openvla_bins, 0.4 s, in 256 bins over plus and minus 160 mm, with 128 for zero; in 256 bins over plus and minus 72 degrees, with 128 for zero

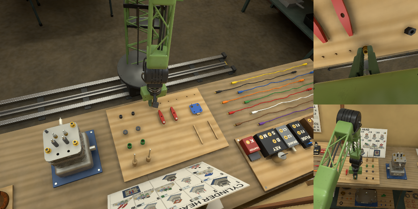R -24 1 992, -9 52 85, -93 25 -25, 12. Base. Camera 864, 9 -53 -85

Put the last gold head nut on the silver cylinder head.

90 131 84 130 111 102 0 128 128 128
